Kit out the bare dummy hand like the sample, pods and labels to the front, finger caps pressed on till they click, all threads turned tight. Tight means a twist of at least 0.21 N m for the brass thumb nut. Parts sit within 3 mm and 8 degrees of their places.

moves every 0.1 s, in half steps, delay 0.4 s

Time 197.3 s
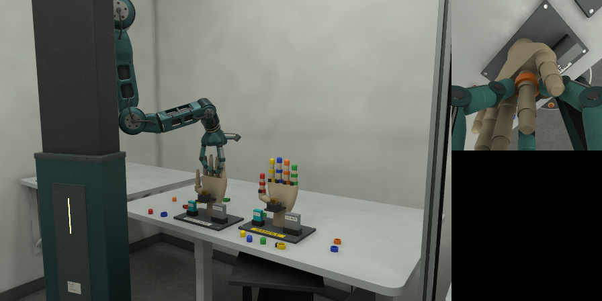C508 R486567602500600499458499409023t500478652i519511652m487507650e417518563

R500510500
hold
hold
Rt500504499i494497498
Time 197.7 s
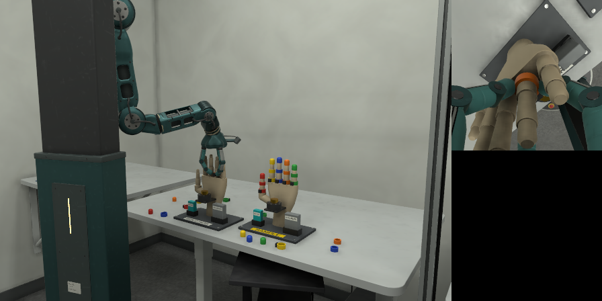C508 R486570602500600499458499409023t500478652i519511652m487507650e417518563

Rt500501499i498499499
Rt500499500i501500500
Rt500499500i501501500m499501500
Rt500498500i502501500m498501500
Rt500498500i502501500m497502500
Rt500497500i502501500m497502500
Rt500499500
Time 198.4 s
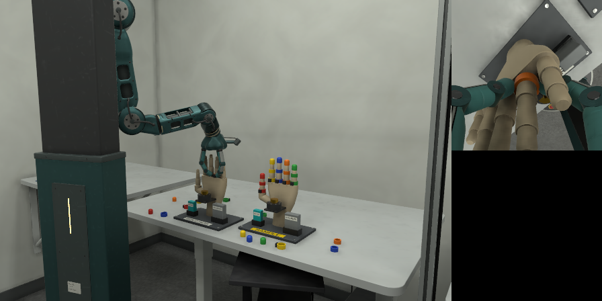C508 R486571602500600499458499409024t500477652i520512652m487507650e417518563

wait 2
R500484500
R500466500
R501448502m498501501
R500438500t500498500i502501500m495503501
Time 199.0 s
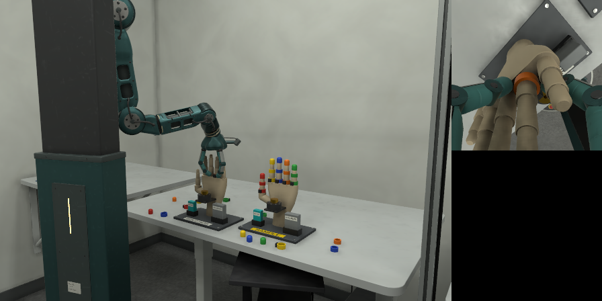C508 R486571602500600499458499409031t500474652i523513652m484509650e417518563

R500430500t500497500m493504502
R500430500500498500500i502501500m494504502
R499448502494486493500
R495472504485472486500m497502501
